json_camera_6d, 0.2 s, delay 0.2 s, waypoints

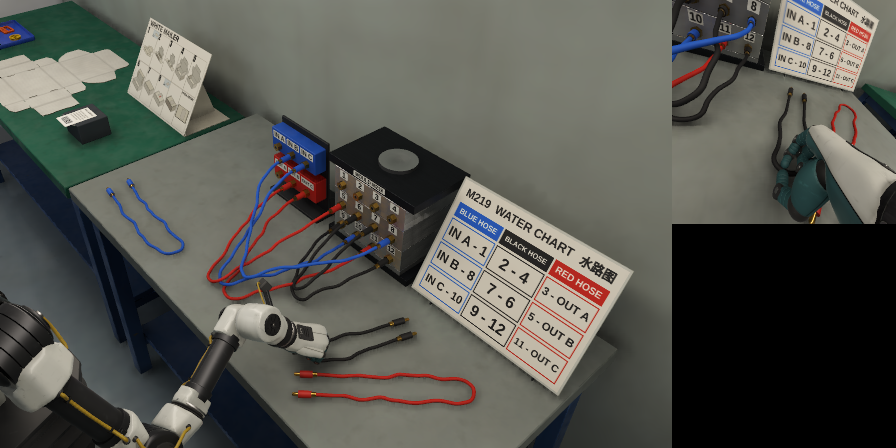R -61 289 1461, -5 60 80, 98 -12 15, 0, tips 18 36 107, 19 53 109, 7 45 62, -10 42 56, -22 42 51. Base. Camera 2010, 1 -77 -64
{"arm": {"position": [-0.061, 0.289, 1.461], "rotation": [-0.187, -0.791, 0.582, 0.981, -0.118, 0.154], "gripper": 0.000, "thumb": [0.018, 0.036, 0.107], "index": [0.019, 0.053, 0.109], "middle": [0.007, 0.045, 0.062], "ring": [-0.010, 0.042, 0.056], "little": [-0.022, 0.042, 0.051]}, "base": [0.000, 0.000, 0.000]}

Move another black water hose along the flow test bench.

{"arm": {"position": [-0.064, 0.300, 1.462], "rotation": [-0.179, -0.794, 0.581, 0.982, -0.111, 0.152], "gripper": 0.001, "thumb": [0.019, 0.046, 0.102], "index": [0.021, 0.044, 0.103], "middle": [0.007, 0.045, 0.062], "ring": [-0.010, 0.043, 0.055], "little": [-0.021, 0.041, 0.051]}, "base": [0.000, 0.000, 0.000]}
